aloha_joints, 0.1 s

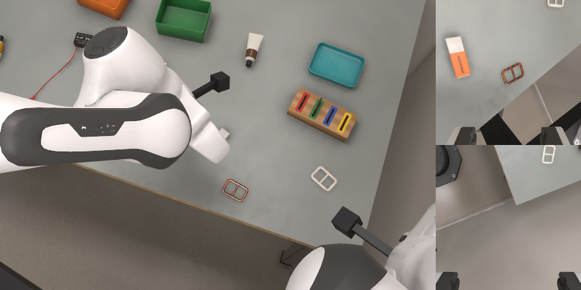R joints -30 -31 33 139 24 64 89, 488 -290 321, 11 8 -99, 98 -16 10, 80. L joints 23 12 6 127 47 33 -25, 560 51 147, 4 -50 -87, -27 -84 47, 52. Camera 333 -116 991, 26 15 -95, 51 -86 0
[0.394, 0.209, 0.109, 2.215, 0.825, 0.572, -0.434, 0.65, -0.516, -0.546, 0.573, 2.419, 0.413, 1.111, 1.561, 1.00]

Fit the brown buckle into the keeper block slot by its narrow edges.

[0.415, 0.246, 0.117, 2.200, 0.922, 0.547, -0.187, 0.65, -0.516, -0.546, 0.572, 2.419, 0.414, 1.111, 1.560, 1.00]
